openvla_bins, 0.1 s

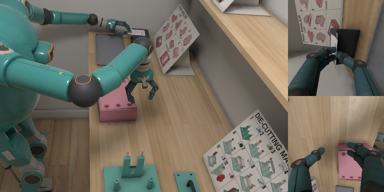R -11 6 1160, -3 77 64, -98 12 -18, 58, tips 0 -38 145, 12 37 146, -12 37 147. L -102 -417 1836, 92 24 30, -37 74 56, 0, tips 0 7 145, 12 -6 146, -12 -6 146. Base. Camera 1723, 13 -78 -62

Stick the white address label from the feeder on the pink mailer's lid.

128 128 128 128 128 128 118 128 128 128 128 128 128 128 128 128 125 122 124 128 128 128 0 128 128 128 128 128 128 128 128 128 128 128 128
